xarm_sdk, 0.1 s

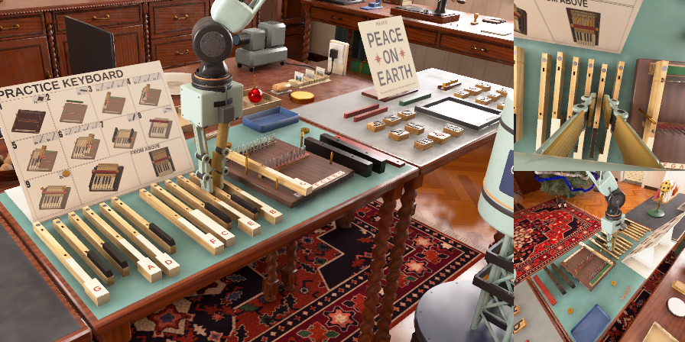R 748 -492 37, 0 0 -100, -100 -1 0, 19. Base. Camera 1409 386 624, -60 -66 -45, -75 66 3
arm.set_servo_cartesian([747.8, -491.6, 36.9, 180.0, -0.2, -89.6])
arm.set_gripper_position(94)
base.move(0.0, 0.0, 0.0)

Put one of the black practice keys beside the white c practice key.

arm.set_servo_cartesian([747.8, -491.5, 36.9, 180.0, -0.2, -89.6])
arm.set_gripper_position(0)
